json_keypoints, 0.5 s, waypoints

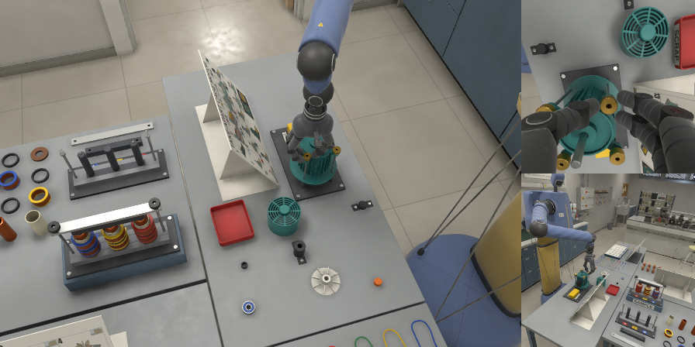R 674 -299 195, 2 -1 -100, 98 -21 2, 21, tips 0 -23 177, 15 21 178, -15 21 178. Base. Camera 1033 484 1357, -15 -54 -83, -96 27 0
{"arm": {"points": [672.3, -297.8, 314.6, 654.3, -294.5, 194.2, 694.5, -303.0, 195.0], "thumb": [0.0, -22.6, 176.9], "index": [15.2, 20.9, 178.3], "middle": [-15.2, 21.1, 178.0]}, "base": [0.0, 0.0, 0.000]}

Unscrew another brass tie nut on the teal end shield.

{"arm": {"points": [673.1, -297.6, 315.4, 659.4, -295.3, 195.1, 690.2, -301.4, 195.6], "thumb": [0.0, -19.7, 176.7], "index": [15.2, 14.9, 178.3], "middle": [-15.2, 14.3, 178.0]}}
